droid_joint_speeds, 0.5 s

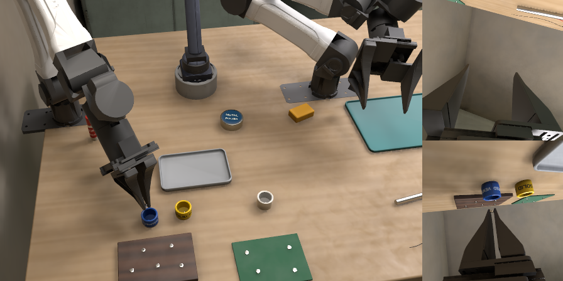R joints 28 -12 144 -1 90 1, 365 -141 902, 67 35 -65, -45 89 1, 6. L joints -52 -71 165 20 25 -18, 268 326 981, 95 -25 -17, 24 97 -6, 75. Camera 844 -101 1553, -68 11 -72, 16 99 0

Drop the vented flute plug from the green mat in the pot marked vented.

[0.01, 0.09, -0.02, -0.01, 0.00, 0.00, 0.95, 0.00, 0.00, 0.00, 0.00, 0.00, 0.00, 0.00]
